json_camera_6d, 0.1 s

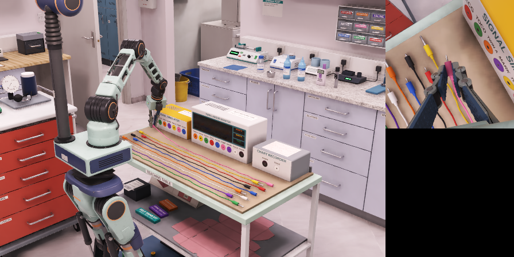R -222 -29 2683, -16 76 63, 88 -18 44, 12. Base. Camera 1036, 0 -93 -36
{"arm": {"position": [-0.222, -0.029, 2.683], "rotation": [-0.449, -0.626, 0.638, 0.878, -0.178, 0.444], "gripper": 0.012}, "base": [0.000, 0.000, 0.000]}

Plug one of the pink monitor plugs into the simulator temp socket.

{"arm": {"position": [-0.209, -0.041, 2.665], "rotation": [-0.195, -0.653, 0.731, 0.978, -0.077, 0.193], "gripper": 0.001}, "base": [0.000, 0.000, 0.000]}
